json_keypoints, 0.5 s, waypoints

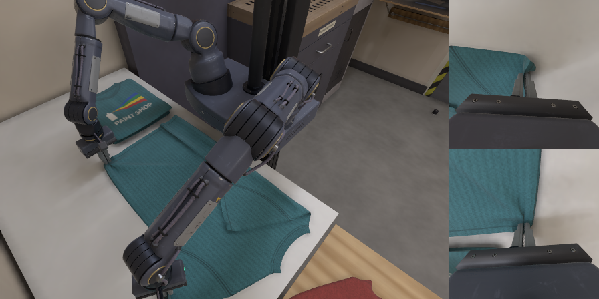R 527 -221 24, 0 0 -100, 100 0 0, 2. L 644 278 31, 0 1 -100, 86 -52 0, 4. Base. Camera 668 495 756, -48 -45 -75, -69 73 0
{"right": {"points": [526.5, -220.8, 143.7, 515.7, -221.2, 23.7, 538.0, -221.1, 23.7]}, "left": {"points": [643.9, 277.1, 151.3, 654.2, 271.8, 31.3, 633.6, 284.2, 31.4]}, "base": [0.0, 0.0, 0.000]}

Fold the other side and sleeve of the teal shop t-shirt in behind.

{"right": {"points": [521.4, -220.0, 157.5, 510.3, -221.1, 37.5, 531.2, -221.0, 37.4]}, "left": {"points": [613.8, 278.0, 172.0, 621.8, 273.8, 51.9, 604.1, 283.0, 52.1]}, "base": [-0.2, 0.0, 0.000]}
